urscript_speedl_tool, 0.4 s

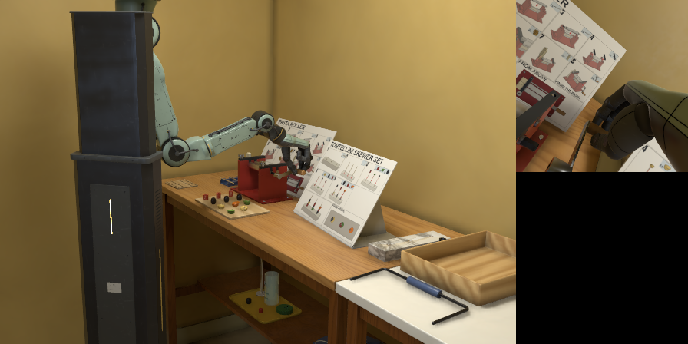R 158 542 2346, 20 98 9, 85 -22 48, 13, tips 20 39 148, 31 70 150, 9 71 150, -13 52 67. Base. Camera 1523, 0 23 97, 100 -1 0

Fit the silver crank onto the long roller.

speedl(in_tool([0.025, 0.014, 0.008, 0.00, 0.02, -0.06]), a=5)
rq_move(255)
set_thumb([0.004, 0.000, 0.000])
set_index([0.000, -0.003, -0.001])
set_middle([0.000, 0.000, 0.000])
set_ring([0.000, 0.000, 0.000])
set_base([0.000, 0.000, 0.000])
